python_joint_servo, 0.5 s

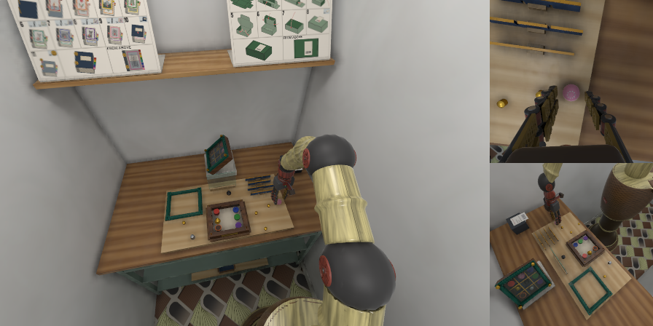R joints -7 38 27 80 0 35 -21, 658 81 66, -1 0 -100, 47 -88 0, 48. Torso joints 338. Base. Camera 59 202 989, 67 8 -74, 12 -99 0
arm.servo_j([-0.126, 0.664, 0.468, 1.402, 0.004, 0.608, -0.362])
arm.gripper.move(0.048)
torso.move(0.338)
base.move(0.000, 0.000, 0.000)

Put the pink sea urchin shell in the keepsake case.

arm.servo_j([-0.127, 0.698, 0.480, 1.385, 0.004, 0.576, -0.361])
